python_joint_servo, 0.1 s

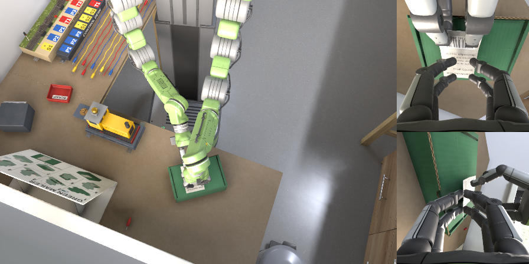R joints -37 -11 33 84 -1 -60 36, 571 96 914, 77 30 -56, 52 20 83, 0, tips 18 -4 146, 18 7 146, -18 6 146, -18 -6 146. L joints -8 28 33 46 50 -135 -12, 628 127 920, 1 1 -100, -35 94 0, 23, tips 18 20 147, 18 -20 147, -18 -20 146, -18 20 147. Torso joints 731. Base. Camera 980 151 2281, -38 -2 -92, -11 99 2
right.servo_j([-0.642, -0.197, 0.575, 1.460, -0.013, -1.049, 0.629])
right.gripper.move(0.000)
right.move_thumb(0.018, -0.004, 0.146)
right.move_index(0.018, 0.007, 0.146)
right.move_middle(-0.018, 0.006, 0.146)
right.move_ring(-0.018, -0.006, 0.146)
left.servo_j([-0.131, 0.497, 0.571, 0.795, 0.867, -2.350, -0.207])
left.gripper.move(0.023)
left.move_thumb(0.018, 0.020, 0.147)
left.move_index(0.018, -0.020, 0.147)
left.move_middle(-0.018, -0.020, 0.146)
left.move_ring(-0.018, 0.020, 0.147)
torso.move(0.731)
base.move(0.000, 0.000, 0.000)

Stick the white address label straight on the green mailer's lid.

right.servo_j([-0.643, -0.200, 0.567, 1.456, -0.021, -1.033, 0.629])
right.move_thumb(0.018, 0.005, 0.142)
right.move_index(0.018, -0.011, 0.137)
right.move_middle(-0.018, -0.011, 0.137)
right.move_ring(-0.018, 0.005, 0.141)
left.servo_j([-0.148, 0.480, 0.544, 0.813, 0.833, -2.296, -0.226])
left.gripper.move(0.024)
left.move_middle(-0.018, -0.021, 0.146)
